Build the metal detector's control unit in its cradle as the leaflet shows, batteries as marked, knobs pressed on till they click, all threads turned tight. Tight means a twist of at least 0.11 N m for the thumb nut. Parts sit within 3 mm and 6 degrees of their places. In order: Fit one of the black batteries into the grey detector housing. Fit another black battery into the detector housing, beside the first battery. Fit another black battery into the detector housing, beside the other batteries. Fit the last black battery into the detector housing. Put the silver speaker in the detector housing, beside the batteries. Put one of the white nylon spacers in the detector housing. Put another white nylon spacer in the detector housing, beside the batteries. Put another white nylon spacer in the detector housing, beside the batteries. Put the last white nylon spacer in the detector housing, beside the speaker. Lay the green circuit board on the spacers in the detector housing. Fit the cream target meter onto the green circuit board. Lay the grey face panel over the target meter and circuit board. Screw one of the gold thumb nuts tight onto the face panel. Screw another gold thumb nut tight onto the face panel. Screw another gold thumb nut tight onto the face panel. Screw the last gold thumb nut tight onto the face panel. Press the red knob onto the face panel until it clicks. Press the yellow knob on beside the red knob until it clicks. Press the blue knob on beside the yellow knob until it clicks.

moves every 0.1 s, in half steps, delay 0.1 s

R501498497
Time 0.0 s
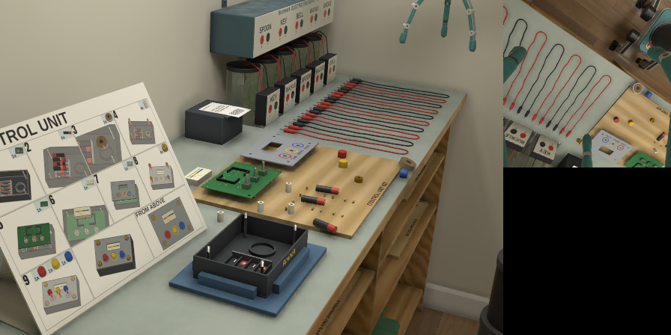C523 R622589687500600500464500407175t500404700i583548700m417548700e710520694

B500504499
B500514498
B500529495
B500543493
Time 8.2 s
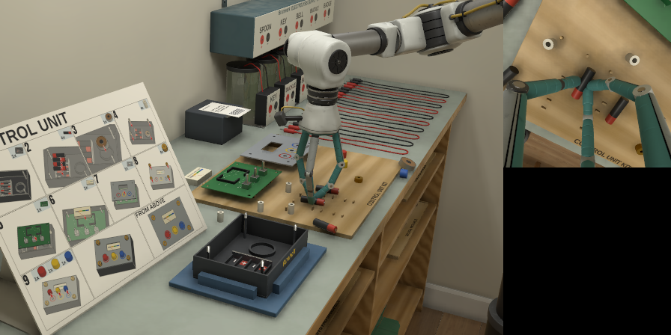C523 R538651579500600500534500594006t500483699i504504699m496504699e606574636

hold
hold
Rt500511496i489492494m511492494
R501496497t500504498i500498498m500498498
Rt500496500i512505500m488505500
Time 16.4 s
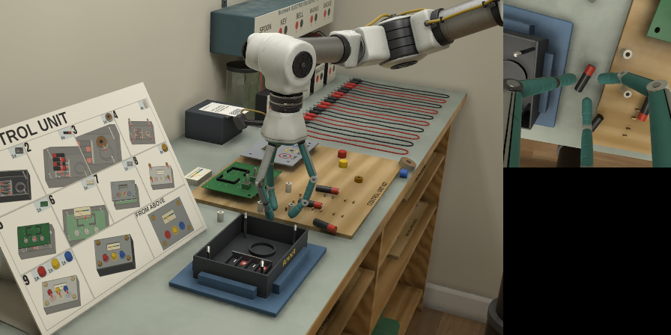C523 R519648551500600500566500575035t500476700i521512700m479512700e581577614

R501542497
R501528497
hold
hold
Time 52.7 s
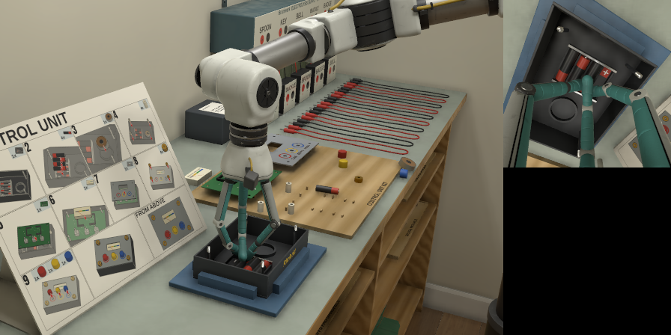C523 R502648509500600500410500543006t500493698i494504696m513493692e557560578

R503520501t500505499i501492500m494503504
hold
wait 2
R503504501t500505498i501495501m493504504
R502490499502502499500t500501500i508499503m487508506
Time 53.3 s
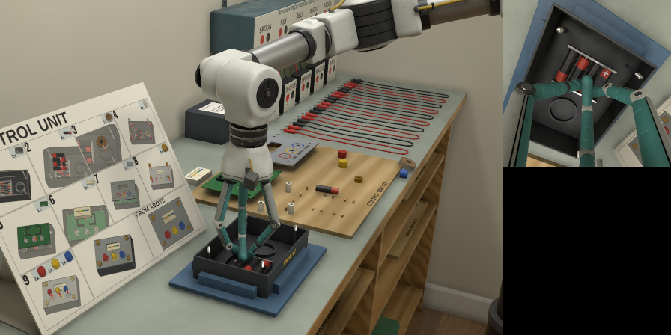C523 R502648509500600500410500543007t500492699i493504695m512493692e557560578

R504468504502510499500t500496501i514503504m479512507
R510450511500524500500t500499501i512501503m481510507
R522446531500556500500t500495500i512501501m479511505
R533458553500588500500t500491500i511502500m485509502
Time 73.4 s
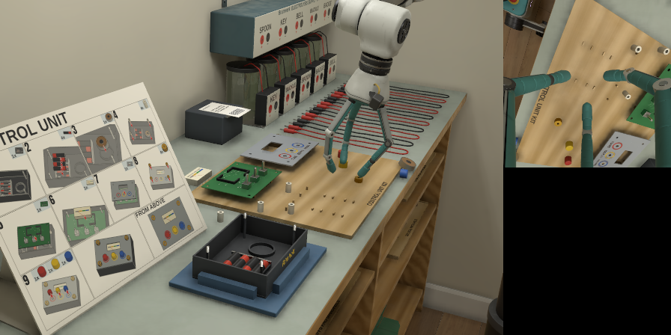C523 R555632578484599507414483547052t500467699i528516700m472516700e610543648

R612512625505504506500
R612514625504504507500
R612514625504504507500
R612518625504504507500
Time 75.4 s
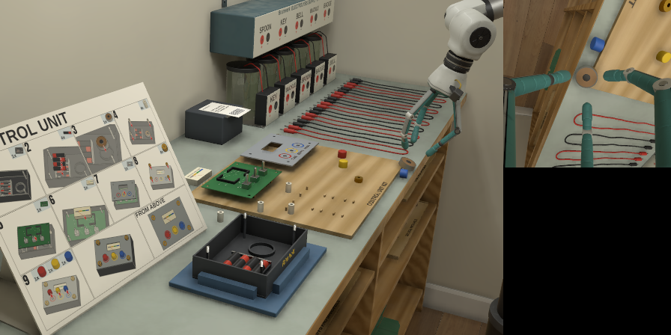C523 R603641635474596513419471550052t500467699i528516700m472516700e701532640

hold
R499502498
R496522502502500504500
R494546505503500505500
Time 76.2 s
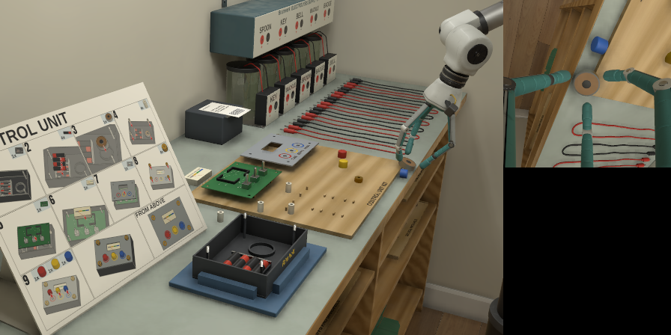C523 R600651636471595514419468550052t500467699i528516700m472516700e694534644

R498506496501500502500
Rt500503500i497498500m503499500
Rt500505500i495497500m504497500
R501498497t500505500i495497500m504497500
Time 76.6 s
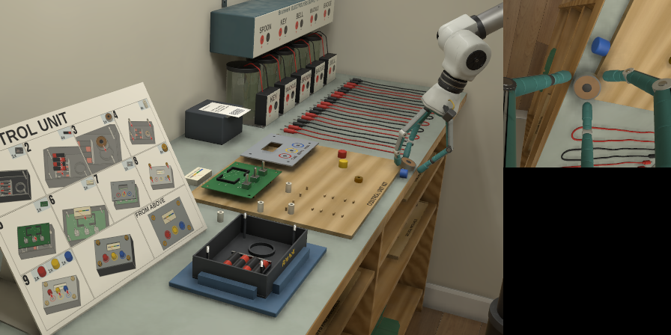C523 R600652636470594514420467550049t500469699i526515700m473516700e694534644

Rt500505500i495497500m504497500
Rt500505500i495497500m505498500
Rt500505500i495497500m505498500
Rt500501500i498498499m502499499
Rt500506498i491495497m508495497
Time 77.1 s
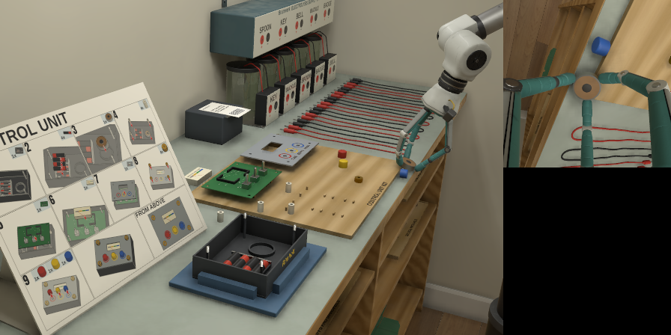C523 R600652636470594514420467550037t500475700i521512700m478513700e694534644

Rt500511496i484491494m515491495
Rt500514495i481489493m518490494
Rt500513496
hold
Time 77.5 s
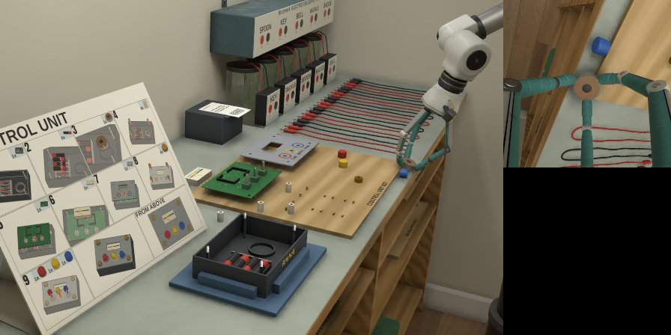C523 R600652636470594514420467550035t500477698i520512699m479512699e694534644

Rt500512497
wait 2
R496472491
R486450480499498498500
R460438446500496496500
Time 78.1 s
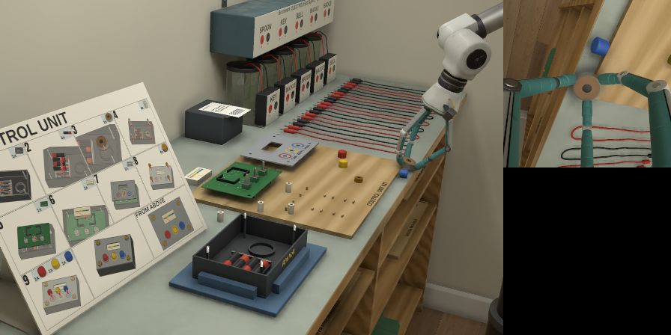C523 R600650636471595514420468550034t500477698i520512699m479512699e694534644

R431442411498492492500
R408454383499490489500
R395462371499488489500e328530559
R395468365499488489500e304528551
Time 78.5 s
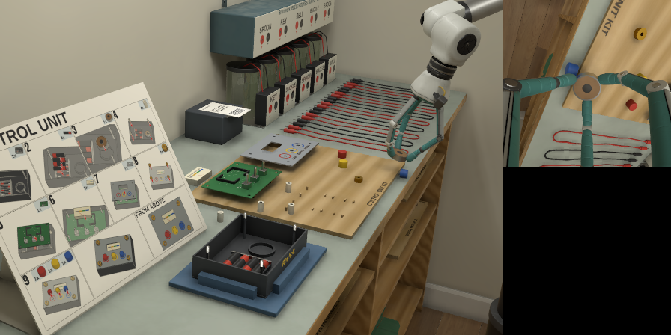C523 R589642623474596512416471546034t500477698i520512699m479512699e684536649

R394472365498488487500e287524535
R396476364498488487500e279520514
R394478363498488487500
R393482361497488490500
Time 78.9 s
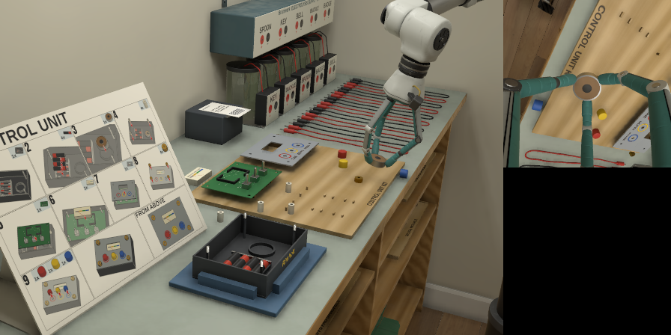C523 R573638601480597510412478541034t500477698i520512699m479512699e650541656

R394484360497488490500
R394486360496488491500
R395488362496488491500e323512423
R393490361496488491500e335512412
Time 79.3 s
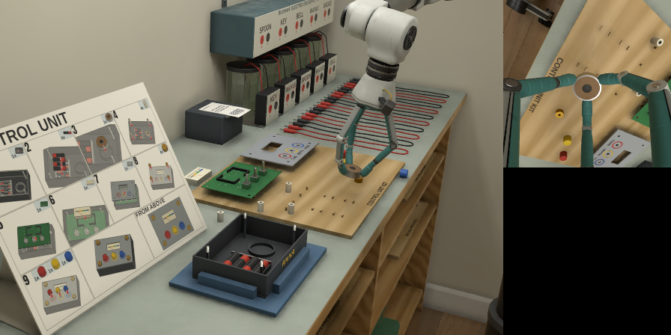C523 R555636580485599507408484535034t500477698i520512699m479512699e614544649

R394492363497488490500
R394494360496488491500
R395496362496488491500
R395496362496488491500
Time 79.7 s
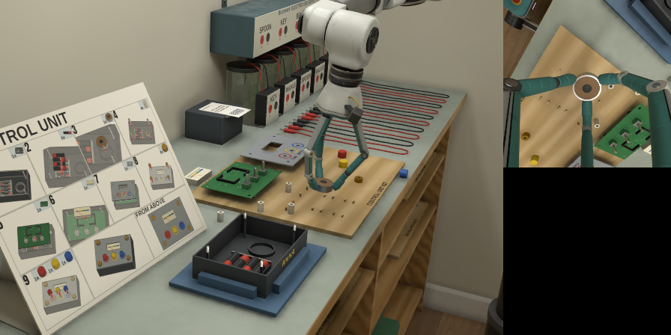C523 R536635555492600504405491529034t500477698i520512699m479512699e582547629

R394498363496488491500
R394500363496488491500
R398504368496488491500
R417510387495490494500
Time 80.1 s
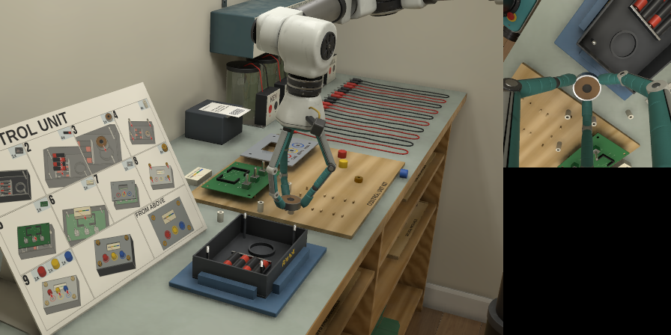C523 R521635536497600502403497523034t500477698i520512699m479512699e569549613

R437514415496494496500
R463510449497496499500
hold
hold
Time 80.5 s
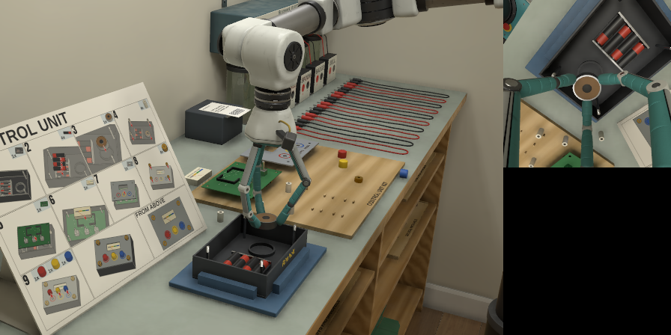C523 R511637522500600500402500520034t500477698i520512699m479512699e560552596

hold
hold
hold
hold
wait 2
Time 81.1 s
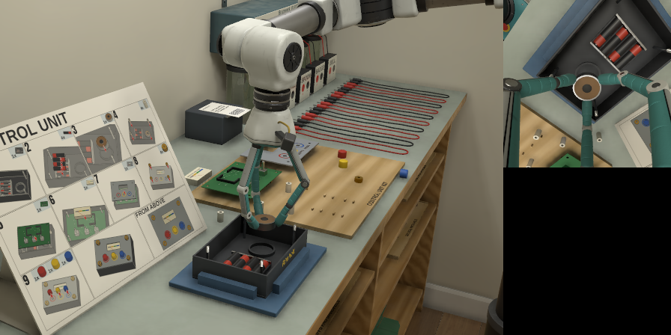C523 R511638522500600500402500519034t500477698i520512699m479512699e560552596

hold
R501516497
R498534496
R498552496
R498558496
R501552497
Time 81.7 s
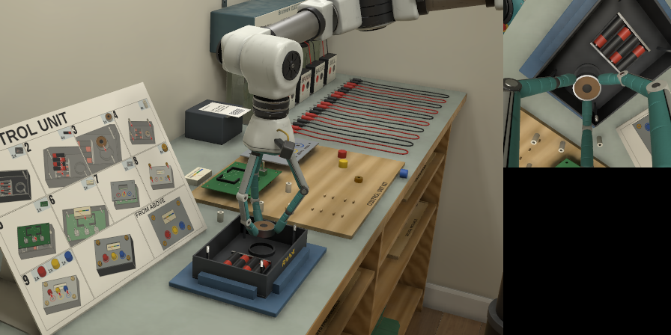C523 R511642522500600500402500519034t500477698i520512699m479512699e560554595

R501540497
hold
R501510497
hold
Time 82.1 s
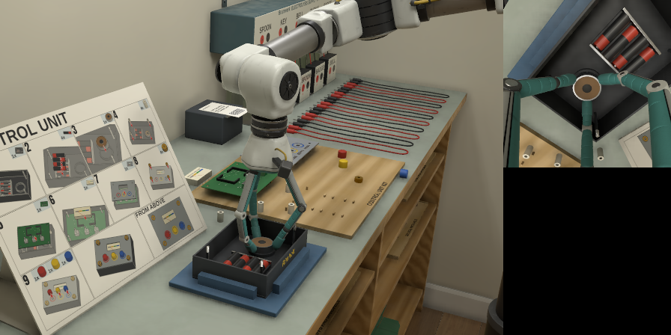C523 R510649522500600500402500519034t500477698i520512699m479512699e561558593

Rt500511498i483488494m519490494
hold
hold
R501498497500500500500
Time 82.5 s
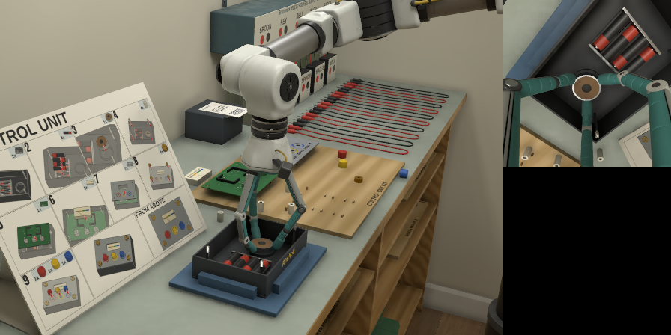C523 R510649522499600500402499519034t500476699i519512699m479512699e561558593

hold
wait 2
Rt500508498i490493497m511495497
R503500496502500499500t500501500i498499500m502499500
Rt500499500i501500500m499500500
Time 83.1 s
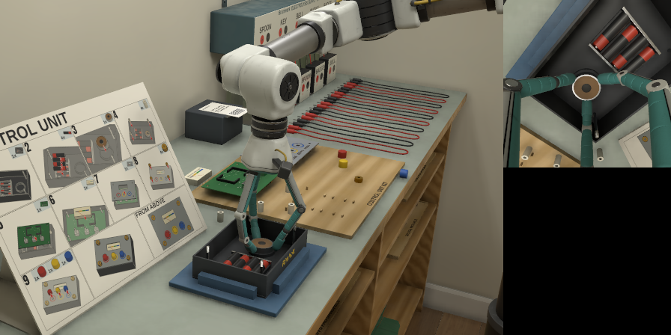C523 R510649522499600500402499519035t500476699i520511699m479512699e561558594

Rt500498500i501501500m499500500
R502500499t500498500m498501500
Rt500498500i502501500m498501500
Rt500498500m497502500
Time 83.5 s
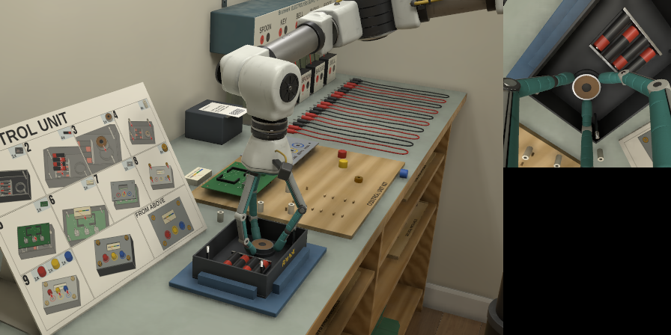C523 R510650522500600500402500519040t500473699i522512700m477513699e560558593

Rm498501500
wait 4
R501486497
R501462497
R496436509t500504500i496498500m504498500
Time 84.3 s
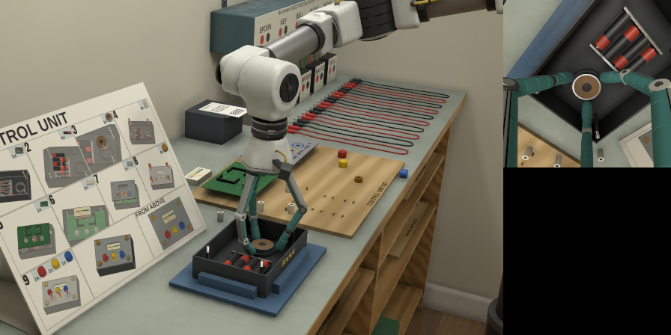C523 R510649522500600500402500519044t500471699i523513700m475514700e561558593

R480418537t500510500i495498500m509495500
R461422573t500505500i495498500m505498500
R441446610t500505500i496498500m505498500
R428476634t500503499i495497499m504498499
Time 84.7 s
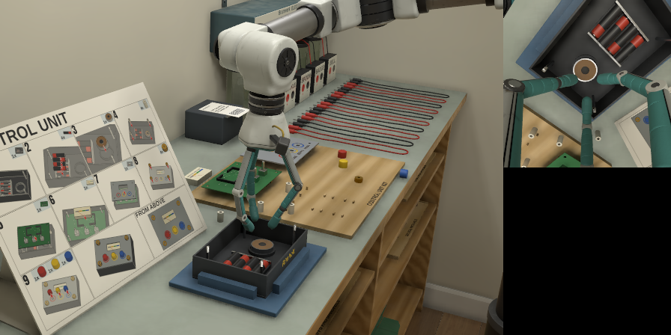C523 R508639527500600500402499519030t500479699i519511700m481511700e561552597

R423498646t500501500i499499500m501499500
R428514637t500501500m500499500
R445528604
R466532566
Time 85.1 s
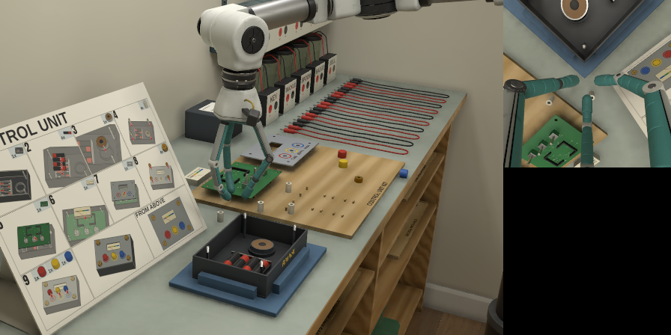C523 R496636549500600500402500519025t500481699i516509699m483509699e564550605

R484524530
hold
hold
hold
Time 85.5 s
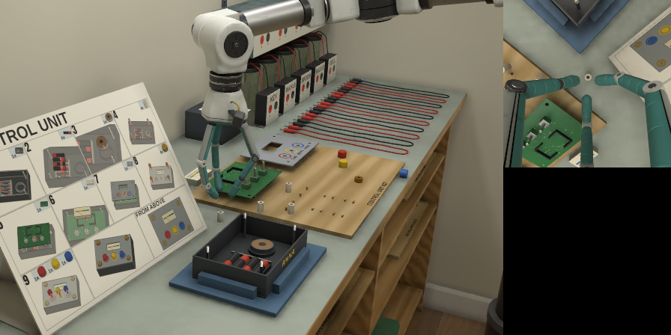C523 R491641558500600500402500519025t500482699i516510700m483509699e565552606

hold
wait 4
R500522496
R500546496499500498500
R502564495
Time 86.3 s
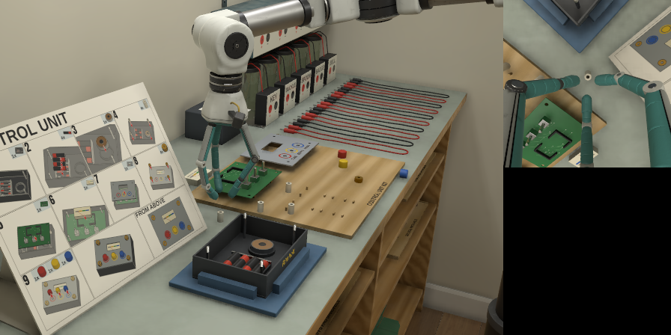C523 R491641558500600500402500519025t500482699i516510700m483509699e565552606

R500562496
R501542497
hold
hold
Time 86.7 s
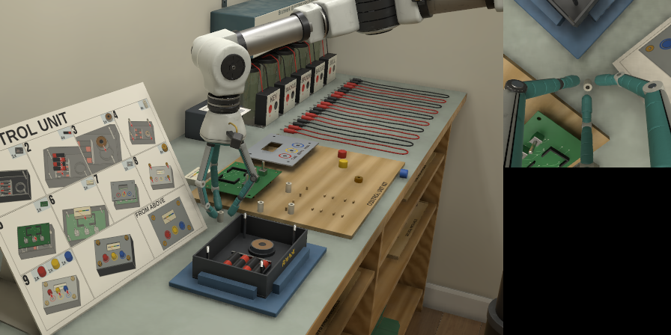C523 R491651558501600500402501519025t500482699i516510700m483509699e565557603

Rt500502500i497498500m502499500
Rt500504500i496497500m504498500
Rt500504500i495497500m504498500
Rt500504500i495498500m504498500
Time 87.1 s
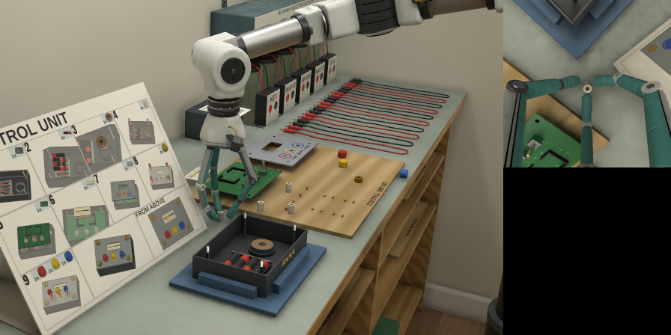C523 R491652558501600500402501519020t500484699i514508700m485508699e565558603

Rt500504500i495498500m504498500
Rt500504500i495497500m504498500
Rt500504500i496497500m504498500
Rt500502499i497498498m503499499
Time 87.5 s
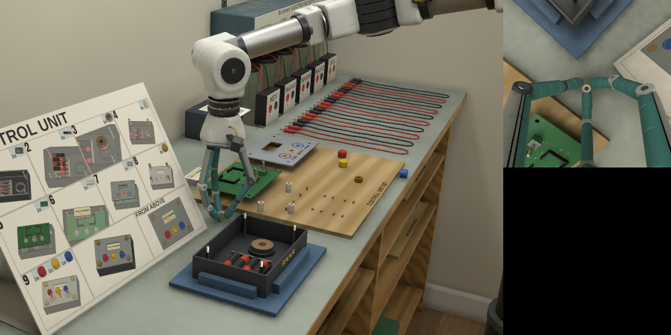C523 R491652558501600500402501519010t500488699i509505700m489506700e565558603

Rt500506498i492495496m508496497
R501500497t500510496i487492494m513492494
Ri487492494m513492494
Rt500510496
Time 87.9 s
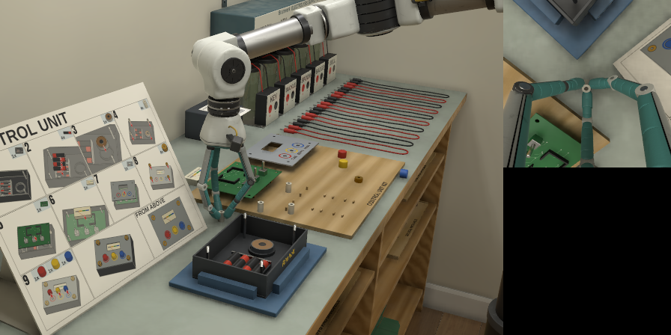C523 R491652558501600500402501519007t500489699i507505699m491505699e565558603

hold
hold
R503474496
R506450490
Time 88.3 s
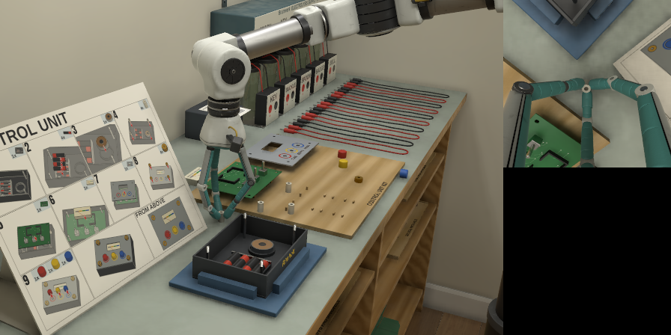C523 R491652558501600500402501519007t500490699i507505699m491505699e565558603

R518426464
R535416431
R550420399
R558432384
